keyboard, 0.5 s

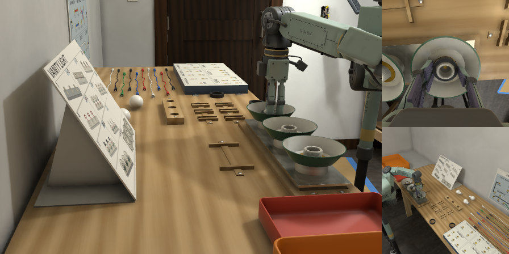R 228 329 1160, -1 100 0, -5 0 100, 54. Base. Camera 1253, 0 31 95, 100 -1 0

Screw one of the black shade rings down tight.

> d2 r1 q11 x11
